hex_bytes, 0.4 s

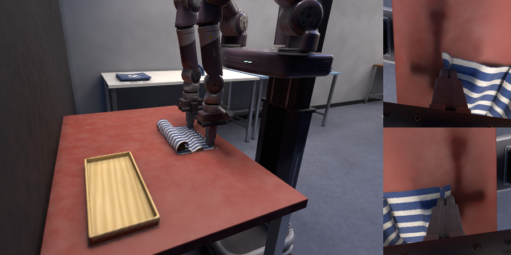R 3 361 963, 0 100 0, 92 0 40, 2. L 80 361 788, 0 100 0, -92 0 -40, 2. Base. Camera 1174, 1 36 93, 100 -3 0

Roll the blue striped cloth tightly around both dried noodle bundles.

80179C6D57F8802800F7F7F586A6D3800800800F81800800800
